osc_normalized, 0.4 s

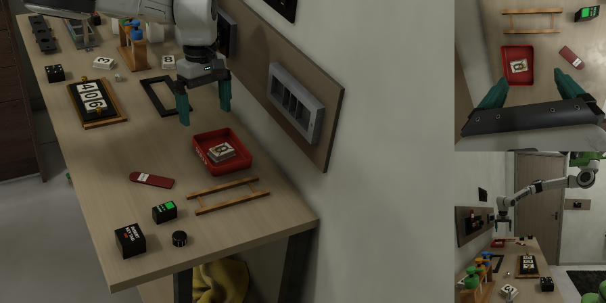R 917 126 950, 8 -16 -98, -88 -48 0, 94. Base. Camera 835 -818 1590, 11 78 -62, 99 -10 5

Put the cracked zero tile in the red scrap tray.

done
